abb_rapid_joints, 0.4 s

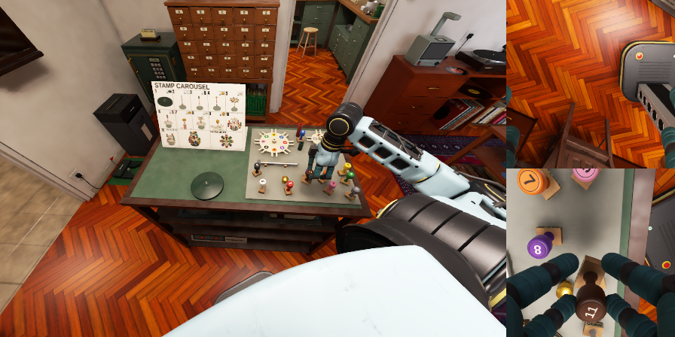R joints -23 64 24 128 70 -102 -125, 335 -384 146, 1 1 -100, -87 49 -1, 15, tips 19 -16 131, 19 16 131, -19 18 131, -19 -18 132. L joints 37 129 -21 113 -53 97 -85, 291 449 399, 0 0 -100, 0 -100 0, 112, tips 19 66 131, 19 -66 131, -19 -66 131, -19 66 131. Torso joints 750. Base. Head -26 52. Camera 117 -33 623, 55 -27 -79, -44 -90 0
T_ROB_R: MoveAbsJ [-23.4,64.2,23.8,127.9,70.0,-102.0,-125.5], vmax, fine, tool0;
T_ROB_R: g_MoveTo 15.5;
T_ROB_R: Set_thumb [18.6,-16.1,130.8];
T_ROB_R: Set_index [18.6,15.6,130.7];
T_ROB_R: Set_middle [-18.6,17.9,131.5];
T_ROB_R: Set_ring [-18.6,-17.9,131.5];
T_ROB_L: MoveAbsJ [37.0,129.5,-21.0,113.0,-52.9,96.9,-84.9], vmax, fine, tool0;
T_ROB_L: g_MoveTo 111.7;
T_ROB_L: Set_thumb [18.6,66.1,131.0];
T_ROB_L: Set_index [18.6,-66.1,131.0];
T_ROB_L: Set_middle [-18.6,-66.1,131.0];
T_ROB_L: Set_ring [-18.6,66.1,131.0];
Set_torso [749.9];
Set_base [0.0,0.0,0.0];
Set_head [-25.9,52.5];

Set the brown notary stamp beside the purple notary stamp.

T_ROB_R: MoveAbsJ [-34.1,59.2,24.0,127.4,61.9,-94.6,-129.7], vmax, fine, tool0;
T_ROB_R: g_MoveTo 15.6;
T_ROB_R: Set_thumb [18.6,-16.2,130.9];
T_ROB_R: Set_index [18.6,15.6,130.9];
T_ROB_R: Set_middle [-18.6,-2.2,123.5];
T_ROB_R: Set_ring [-18.6,3.2,123.5];
Set_base [0.1,0.1,0.0];
Set_head [-25.8,52.5];
